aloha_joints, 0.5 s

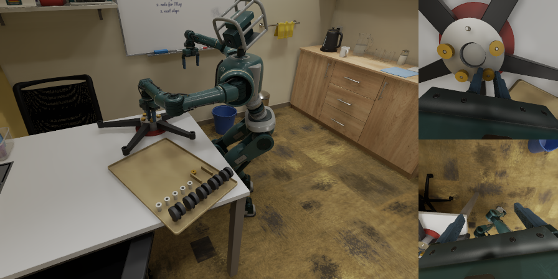R joints 110 80 -87 110 -79 110 -104, 368 -401 232, 1 0 -100, -70 -72 -1, 110. L joints 86 33 -86 85 87 -91 -62, 520 154 84, 0 0 -100, -91 41 0, 24. Torso joints 251. Base. Camera 84 1297 733, 8 -83 -56, -100 -9 -1
[1.499, 0.569, -1.508, 1.484, 1.510, -1.590, -1.084, 0.22, 1.927, 1.400, -1.520, 1.915, -1.376, 1.919, -1.820, 1.00, 0.251, 0.000, 0.000, 0.000]

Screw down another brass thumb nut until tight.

[1.515, 0.574, -1.531, 1.489, 1.522, -1.572, -2.297, 0.06, 1.926, 1.401, -1.521, 1.917, -1.377, 1.917, -1.819, 1.00, 0.252, 0.000, 0.000, 0.000]
